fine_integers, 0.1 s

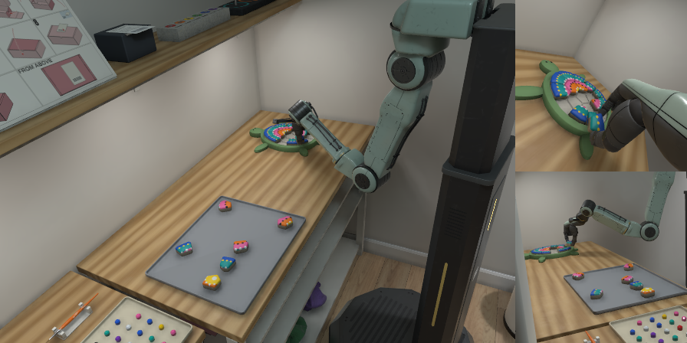R 600 -200 82, 14 -21 -97, 47 -85 25, 23, tips 19 27 148, 20 83 150, 8 54 76, -13 51 68. Base. Camera -294 1056 893, 57 -62 -53, -77 -63 -9
59986,-19959,8187,28081,7226,1159,2286,1902,2660,14814,1987,8340,14990,816,5371,7596,-1341,5084,6783,0,0,0

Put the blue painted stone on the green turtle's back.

61130,-25851,7990,28318,4461,815,844,2036,4024,14576,2179,6983,14705,816,5374,7587,-1339,5088,6775,7,0,3
